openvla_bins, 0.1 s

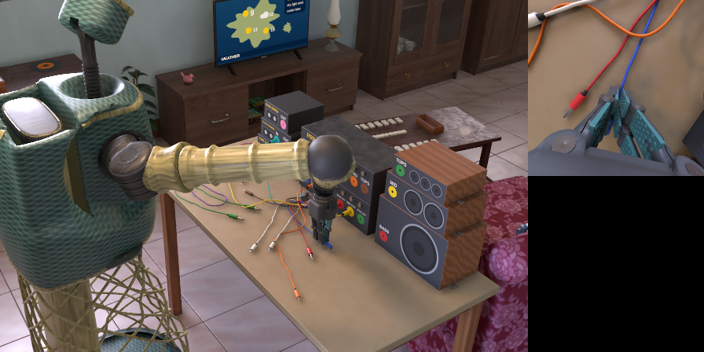R 190 200 2215, -1 86 52, 82 -29 49, 6. Base. Camera 1350, 1 -86 -52

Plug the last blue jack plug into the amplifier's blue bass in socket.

117 112 120 129 108 118 0 128 128 128
